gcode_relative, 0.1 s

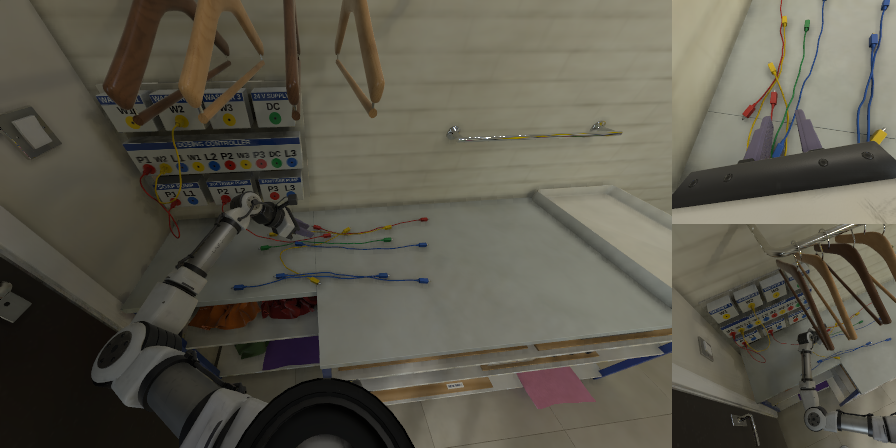R 809 29 88, 24 -67 -71, -94 -34 0, 32. Base. Camera 253 -9 607, 74 -8 -67, -11 -99 0

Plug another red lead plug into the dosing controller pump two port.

G91 G1 X13.1 Y-11.7 Z-5.2 A0.0 B0.0 C-2.5 S32.0
